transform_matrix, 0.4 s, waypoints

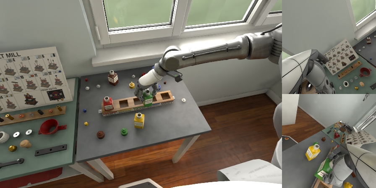R 531 -140 113, -1 0 -100, -6 100 0, 38, tips 14 21 134, 26 75 136, 7 75 135, -11 47 60. L 442 515 481, 0 0 -100, -100 0 0, 104, tips 9 10 133, 25 -112 135, 7 -113 135, -11 -113 131. Base. Head -13 51. Camera 129 -16 657, 61 -14 -78, -23 -97 0
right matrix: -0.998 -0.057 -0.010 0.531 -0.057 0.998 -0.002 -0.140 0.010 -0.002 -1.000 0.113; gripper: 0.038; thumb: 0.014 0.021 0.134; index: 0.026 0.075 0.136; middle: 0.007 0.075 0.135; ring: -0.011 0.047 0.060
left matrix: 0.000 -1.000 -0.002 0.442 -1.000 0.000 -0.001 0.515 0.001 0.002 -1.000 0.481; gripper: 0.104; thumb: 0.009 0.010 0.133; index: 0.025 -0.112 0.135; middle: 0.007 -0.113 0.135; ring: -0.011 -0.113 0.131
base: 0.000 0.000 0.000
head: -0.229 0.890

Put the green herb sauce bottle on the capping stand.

right matrix: -1.000 0.002 -0.002 0.572 0.002 1.000 -0.001 -0.102 0.002 -0.001 -1.000 0.112; gripper: 0.023; thumb: 0.015 0.043 0.129; index: 0.024 0.064 0.133; middle: 0.007 0.064 0.131; ring: -0.011 0.046 0.060
left matrix: 0.000 -1.000 -0.002 0.441 -1.000 0.000 -0.002 0.516 0.002 0.002 -1.000 0.481
